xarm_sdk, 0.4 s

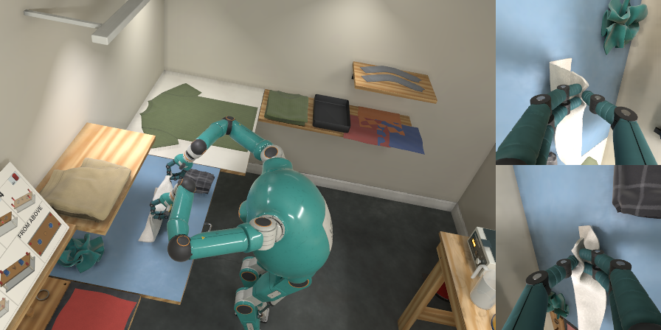R 546 -161 946, 53 0 -85, -85 0 -53, 0, tips 0 -8 146, 12 9 147, -12 10 146. L 533 112 959, 54 0 -84, 84 0 54, 0, tips 0 14 145, 12 -3 146, -12 -2 147. Base. Camera 144 1332 2351, 2 -77 -64, -98 -14 13
right.set_servo_cartesian([546.1, -161.3, 945.7, -147.7, 0.1, -89.7])
right.set_gripper_position(0)
right.move_thumb(0.0, -8.0, 146.4)
right.move_index(11.5, 8.5, 146.5)
right.move_middle(-11.5, 9.7, 146.4)
left.set_servo_cartesian([533.1, 111.9, 959.0, 147.1, 0.2, 89.8])
left.set_gripper_position(0)
left.move_thumb(0.0, 13.7, 145.4)
left.move_index(11.5, -3.1, 146.3)
left.move_middle(-11.5, -2.2, 147.4)
base.move(0.0, 0.0, 0.0)

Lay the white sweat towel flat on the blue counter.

right.set_servo_cartesian([517.8, -161.4, 915.2, -152.6, 0.1, -89.7])
right.move_thumb(0.0, 10.3, 137.2)
right.move_index(11.5, -3.4, 141.7)
right.move_middle(-11.5, -2.0, 141.7)
left.set_servo_cartesian([504.1, 112.5, 925.3, 152.0, 0.2, 89.8])
left.move_thumb(0.0, -1.7, 138.5)
left.move_index(11.5, 7.5, 141.2)
left.move_middle(-11.5, 11.2, 140.7)
base.move(0.0, 0.2, 0.0)
